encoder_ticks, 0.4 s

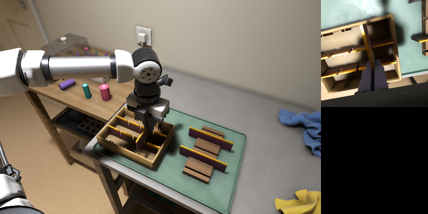R joints -56 108 85 122 72 84 -51, 635 -57 100, 0 -1 -100, -28 -96 0, 3. Torso joints 553. Camera 253 -158 575, 70 12 -70, 18 -98 1
1416,3276,3015,3441,2870,3006,1470,3,553

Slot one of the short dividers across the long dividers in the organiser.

1423,3263,3048,3449,2900,2986,1459,0,553
